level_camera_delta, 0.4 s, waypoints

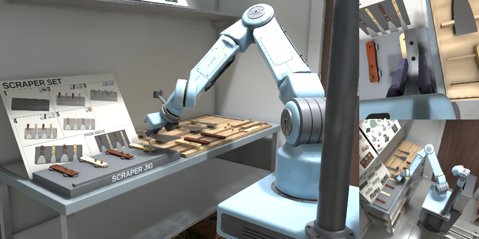R -84 278 1159, -54 71 46, 65 1 76, 20. Base. Camera 363, 0 20 98, 100 0 0

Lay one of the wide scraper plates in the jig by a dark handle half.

R423501375501500499480
